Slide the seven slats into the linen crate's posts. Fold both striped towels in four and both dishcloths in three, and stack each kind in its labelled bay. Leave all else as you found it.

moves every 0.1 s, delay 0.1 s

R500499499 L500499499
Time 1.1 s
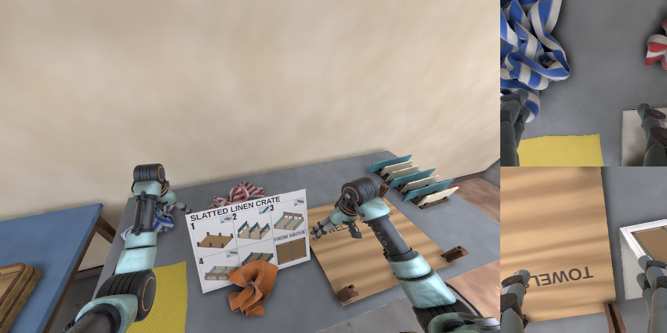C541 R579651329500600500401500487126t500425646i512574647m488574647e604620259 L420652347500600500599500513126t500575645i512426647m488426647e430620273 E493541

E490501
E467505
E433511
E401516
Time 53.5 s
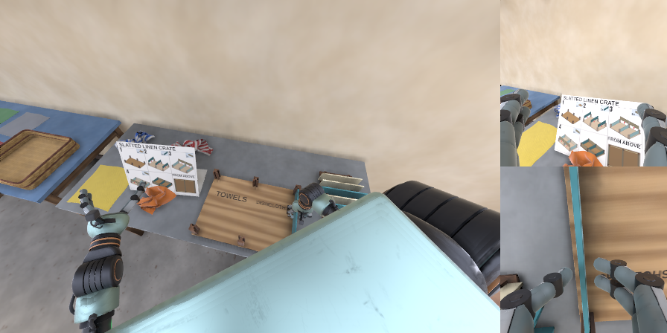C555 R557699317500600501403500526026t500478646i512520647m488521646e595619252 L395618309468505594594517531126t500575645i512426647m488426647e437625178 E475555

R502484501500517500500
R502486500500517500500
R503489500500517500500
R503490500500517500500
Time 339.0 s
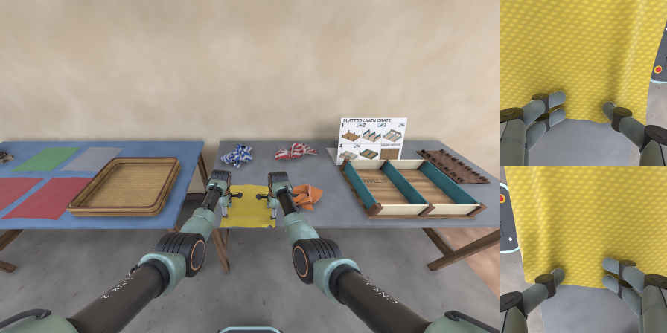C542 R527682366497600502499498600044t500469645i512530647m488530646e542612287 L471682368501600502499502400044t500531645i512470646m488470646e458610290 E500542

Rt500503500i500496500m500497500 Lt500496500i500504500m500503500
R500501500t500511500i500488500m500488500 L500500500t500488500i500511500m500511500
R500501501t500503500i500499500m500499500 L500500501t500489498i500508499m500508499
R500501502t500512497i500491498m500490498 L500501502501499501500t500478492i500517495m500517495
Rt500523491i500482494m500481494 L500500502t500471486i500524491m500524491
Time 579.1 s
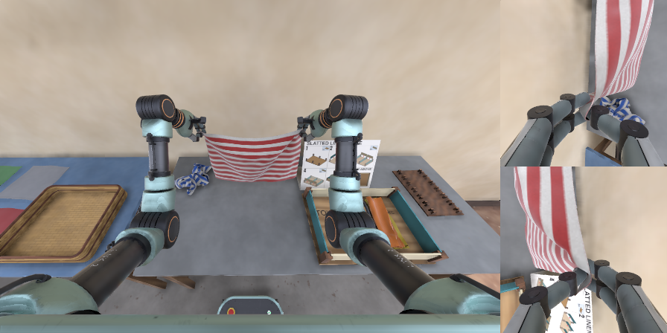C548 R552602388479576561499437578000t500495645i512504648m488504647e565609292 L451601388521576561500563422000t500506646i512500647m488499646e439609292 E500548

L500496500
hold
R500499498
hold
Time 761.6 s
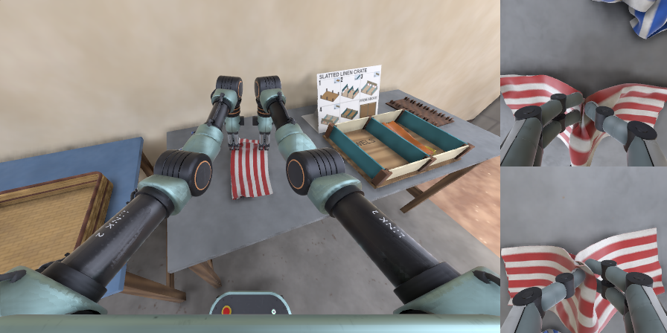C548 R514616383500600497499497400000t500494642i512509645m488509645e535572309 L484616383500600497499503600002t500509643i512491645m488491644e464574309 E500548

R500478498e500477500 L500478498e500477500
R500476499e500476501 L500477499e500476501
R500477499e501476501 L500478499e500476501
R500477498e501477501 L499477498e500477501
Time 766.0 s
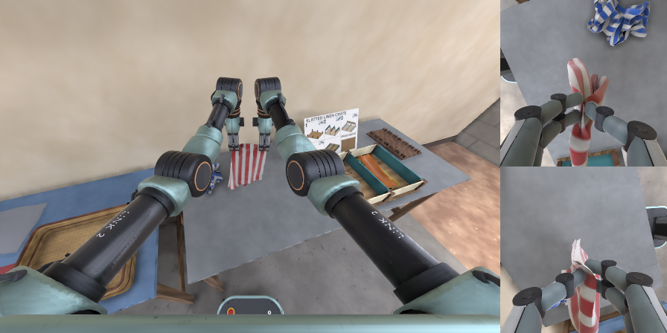C548 R514618382500600497499497400000t500494642i512509645m488509645e536572308 L485618382501600497499503600002t500509643i512491645m488491644e465573308 E500548

B498466508
B498460509
R501499499 B497456510
Ri500481491m500482491 B497451511
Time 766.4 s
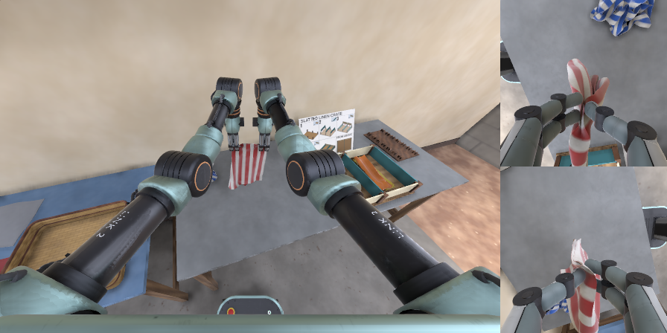C548 R514618382500600497499497400000t500495642i512508645m488508644e536572309 L485618383501600497499503600002t500509643i512491645m488491644e465573308 E500548

B497447512
B496443512
B496438513
B496435514
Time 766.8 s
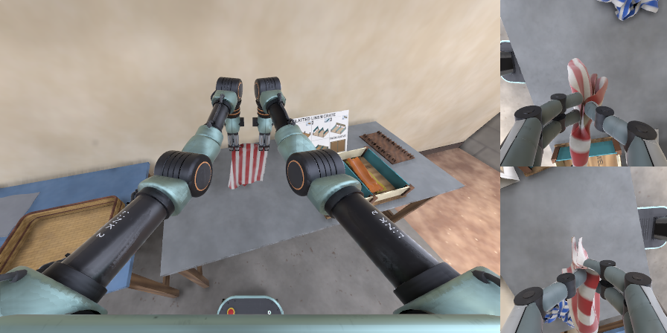C548 R514617382500600497499497400000t500495642i512508645m488508644e536572308 L485618383501600497499503600002t500509643i512491645m488491644e465573308 E500548

B496433515
B496431515
B496427516
B496427516
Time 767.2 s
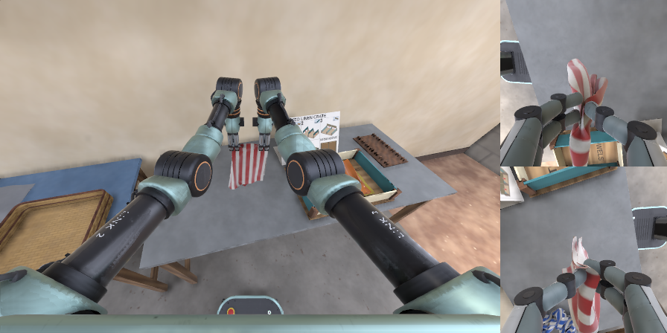C548 R514617382500600497499497400000t500495642i512508645m488508644e539572309 L484618383500600497499503600002t500509643i512491645m488491644e468573308 E500548

B496424517
B496423517
B496425516
B496423517
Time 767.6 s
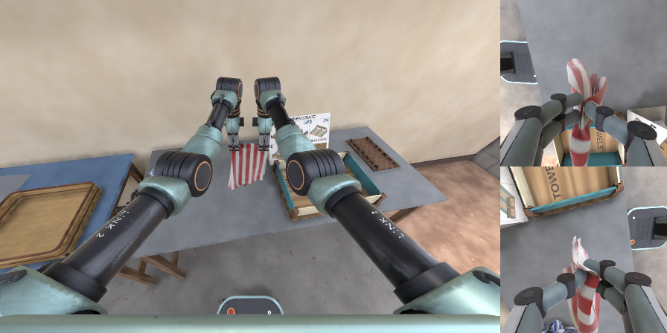C548 R514617382500600497499497400000t500495642i512508645m488508644e535572309 L484618383500600497499503600002t500509643i512491645m488491644e464573309 E500548

B496424517
Rt500521487 B496425517
B495427516
B496429516
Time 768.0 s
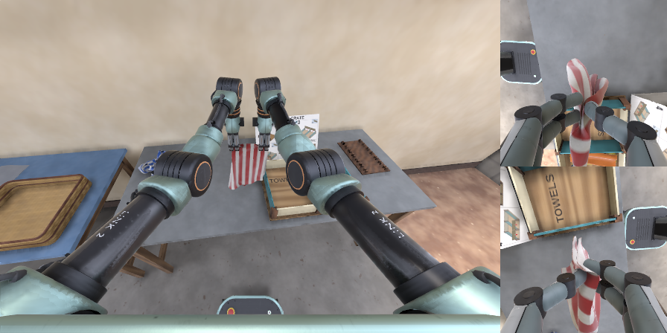C548 R514617382500600497499497400000t500495642i512508645m488508644e535572309 L484618383500600497499503600001t500509643i512491645m488491644e464573309 E500548

B496430515
B496434514
B496437514
B497441513
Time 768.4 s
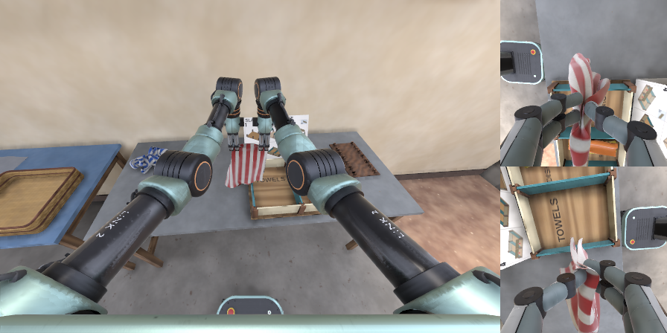C548 R514617382500600497499497400000t500495642i512508645m488508644e535572309 L484618383500600497499503600001t500509643i512491645m488491644e464573309 E500548

L498499498500500500500 B497444512
B497448511
B497453511
B497457510
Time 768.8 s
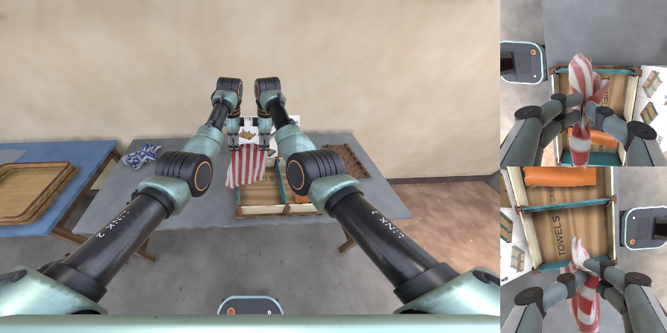C548 R514617382500600497499497400000t500495642i512508645m488508644e535572309 L484618382500600497499503600001t500509643i512491645m488491644e464573308 E500548

B497463508
B498468507
B498473506
B499479505
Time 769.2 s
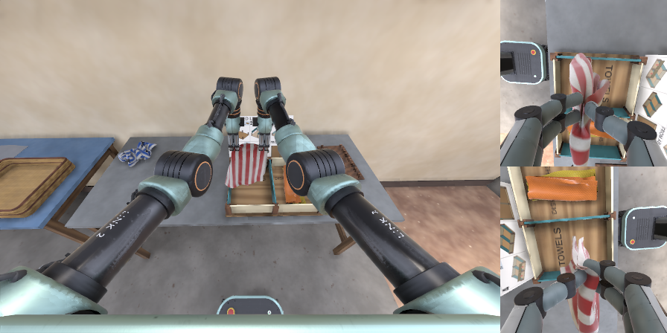C548 R514617382500600497499497400000t500495642i512508645m488508644e536572309 L484618382500600497499503600001t500509643i512491645m488491644e465573308 E500548

B499485503
B500491502
hold
hold
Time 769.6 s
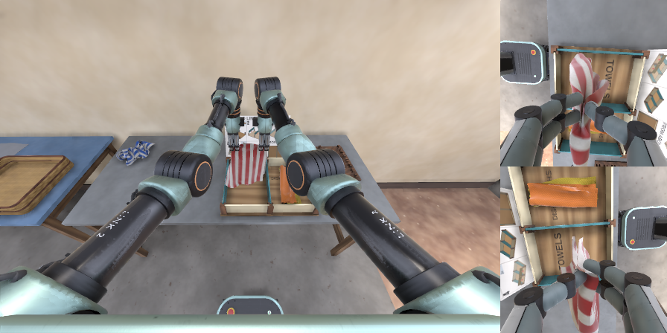C548 R514617382500600497499497400000t500495642i512508645m488508644e535572308 L484618382500600497499503600001t500509643i512491645m488491644e464573308 E500548

hold
hold
hold
hold
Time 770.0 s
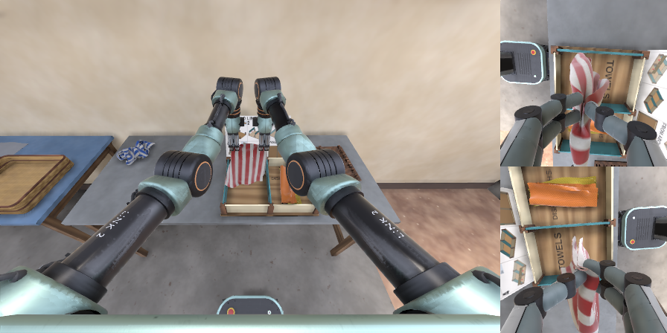C548 R514617382500600497499497400000t500495642i512508645m488508644e536572308 L485618382500600497499503600001t500509643i512491645m488491644e465573308 E500548

R501498501502500500500 L501498501502500500500
R501497504503500500500 L500497504503500500500
R501496508506500500500 L501496508506500500500
R502494512508500500500 L501494512508500500500
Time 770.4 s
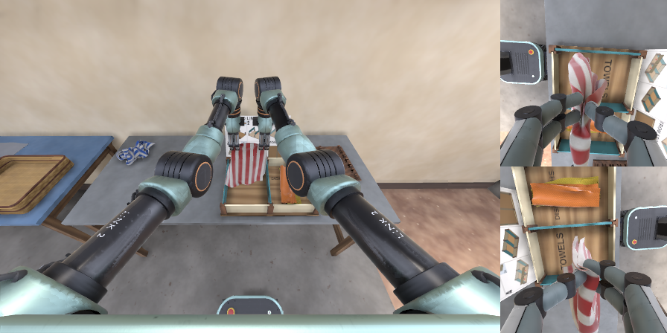C548 R514617384500600499499499400000t500495642i512508645m488508644e535572308 L485617383500600499499501600001t500509643i512491645m488491644e464573308 E500548

R503493516510500500500 L503492516510500500500
R503491519511500500500 L503490519512500500500
R503490519512500500500 L502490519513500500500
R502489520513500500500 L501490519513500500500i500519491
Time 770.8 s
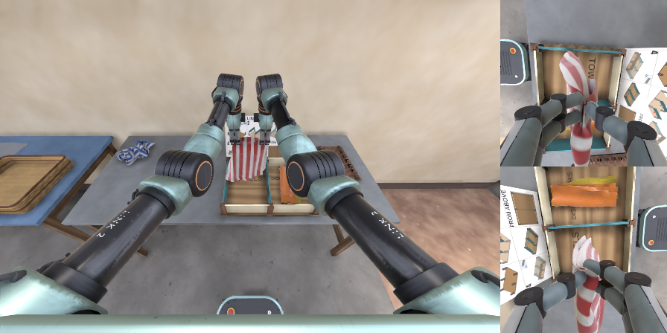C548 R515615391500599512499512401000t500495642i512507645m488508644e536573308 L486614391500599512499488599001t500509643i512491645m488491644e465572308 E500548

R501489520513500500500 L501488520512500500500
R500488520513500500500 L501488520512500500500
R500487519512500500500 L500487520513500500500
R500486520512500500500 L500487520513500500500
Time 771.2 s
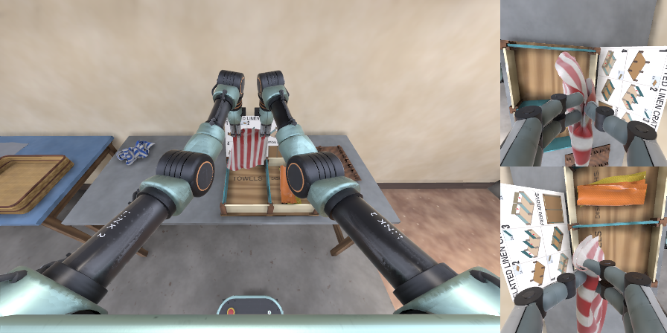C548 R516610400500595530499530405000t500496642i512507645m488508644e536574308 L486610400500596530500470596001t500509643i512492645m488491644e465572308 E500548

R501485520513500500500 L500485520513500500500
R501485520513500500500 L500484520513500500500
R500484519513500500500 L500484520512500500500
R500482520513500500500 L500483520513500500500
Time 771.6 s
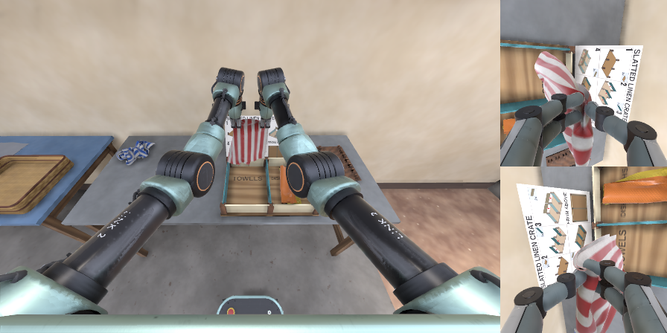C548 R516604410500589546499546411000t500496642i512507645m488508644e536573308 L486604410500589546500454589001t500510644i512492645m488491644e466572308 E500548

R500483518513500500500 L500483518513500500500
R500483517513500500500 L500482517513500500500
R500483516512500500500 L500481517513500500500m500518492
R500482516512500500500 L500481516512500499500
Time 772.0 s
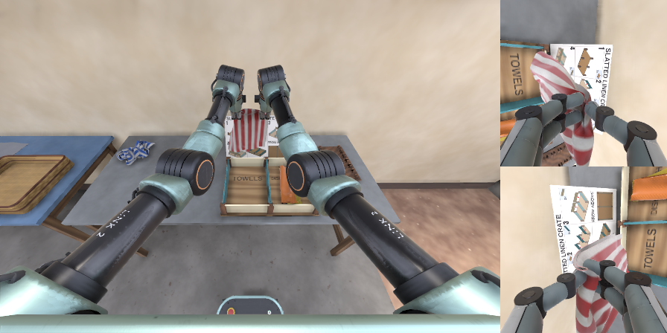C548 R516597419500579562499562421000t500496642i512507645m488508644e536573308 L486597419500579561500439579001t500510644i512492644m488491644e466571308 E500548

R500483514511500500500 L500483513511500500500
R500485511510500500500 L500485511510500500500t500475485
R501488507507500500500 L500489507507500500500
R500492504505500500500 L500491504505500500500
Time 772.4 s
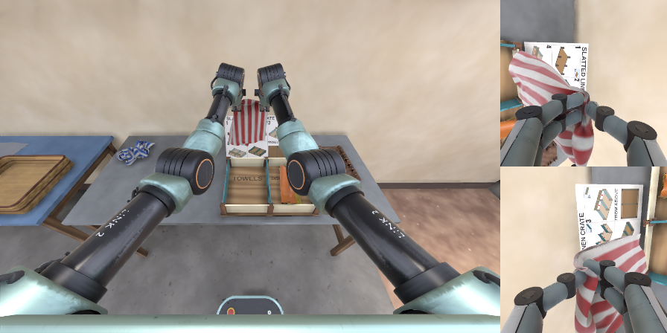C548 R516590425500568573499573432000t500496642i512507645m488508644e536572308 L486590425500568573500427568001t500510644i512492644m488491644e466571308 E500548

R500495502 L500495501
hold
hold
hold
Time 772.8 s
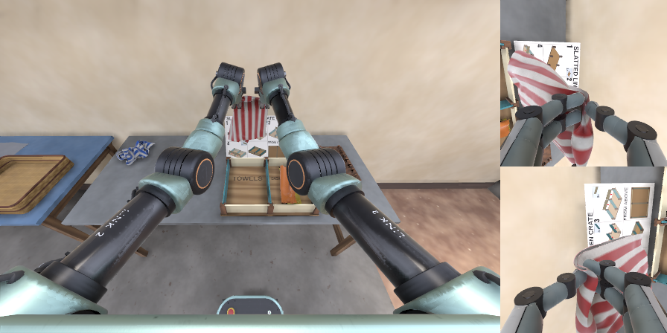C548 R516588427500565576499576435000t500496642i512508645m488508644e536571309 L486588427500565576500424565001t500510644i512492644m488491644e466570308 E500548

hold
hold
R500498497
hold
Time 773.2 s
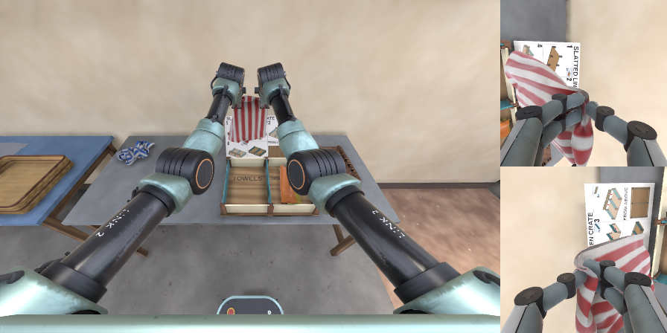C548 R516588427500565576499576435000t500496642i512508645m488508644e536571309 L486588427500565576500424565001t500510644i512492644m488491644e466571308 E500548

hold
hold
R500500498
R500503498e500503500 L500502498e500504500
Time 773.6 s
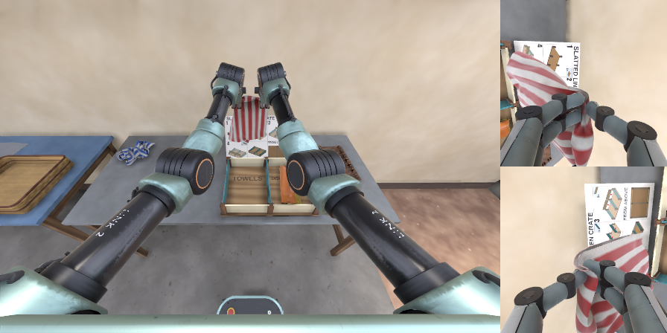C548 R516588427500565576499576435000t500496642i512508645m488508644e536572308 L486588427500565576500424565001t500510644i512492644m488491644e466571308 E500548

R500510498e500510500 L500509498e500511500
R500517498e500517500 L500518498e500518500
R500523499e500521500 L500523499e500522500
R500528499e500524500 L500528499e500525499
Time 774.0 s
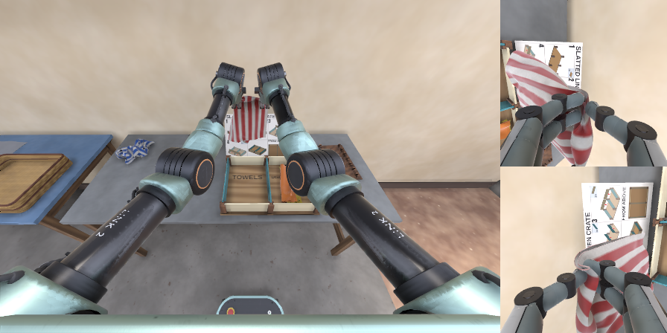C548 R516588427500565576499576435000t500496642i512508645m488508644e535572309 L486588427500565576500424565001t500510644i512492644m488491644e466571309 E500548

R501527499e500524500 L500526498e500525500
R501522498e500522500 L499523498e500523500
R500519498e500520500 L500520498e500520500
R500520498e500520500 L500520498e500520500
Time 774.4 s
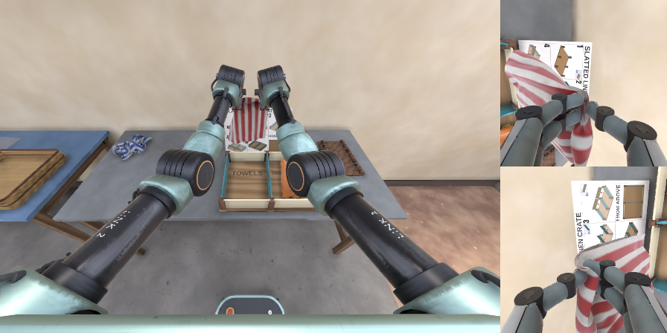C548 R516590427500565576499576435000t500496642i512508645m488508644e536574308 L486589427500565576500424565001t500510644i512492644m488491644e466573308 E500548

R500519499e500519501 L500519498e500520500
R500520499e500520500 L500521498e500521500
R500519499e500519500 L500519499e500520500
R500518498e500520501 L500518498e499519501
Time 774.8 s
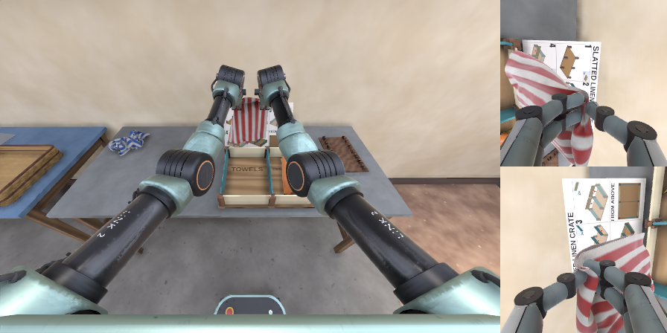C548 R516589427500565576499576435000t500496642i512508645m488508644e536573308 L486590427500565576500424565001t500510644i512492644m488491644e466572308 E500548

R500510498e500514501 L499510499e499514501
R500504498
L500499498
R500499498
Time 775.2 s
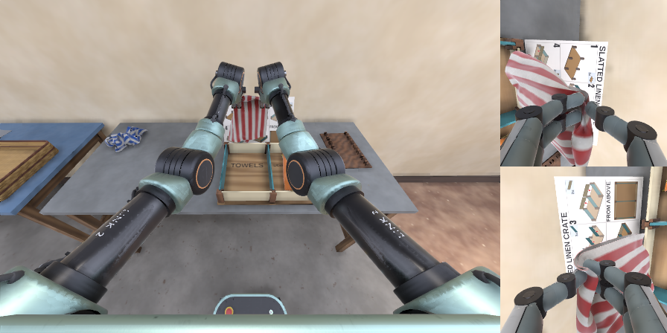C548 R516587427500565576499576435000t500496642i512508645m488508644e536572308 L486587427500565576500424565001t500510644i512492644m488491644e466570308 E500548

hold
hold
hold
hold
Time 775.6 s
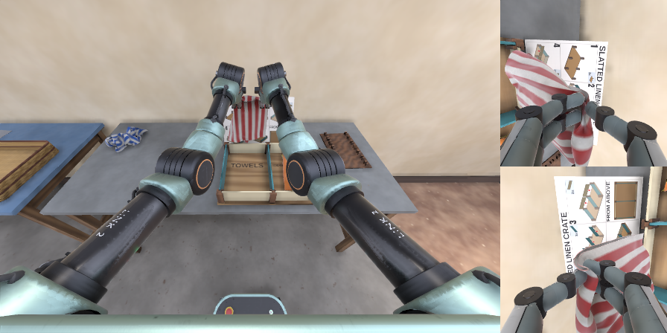C548 R516588427500565576499576435000t500496642i512508645m488508644e536572309 L486588427500565576500424565001t500510644i512492644m488491644e466571309 E500548

hold
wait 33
R500499496498500500500 L500499496498500500500
R500500492496500500500 L500500493496500500500
R500500488493500500500 L499500488493500500500
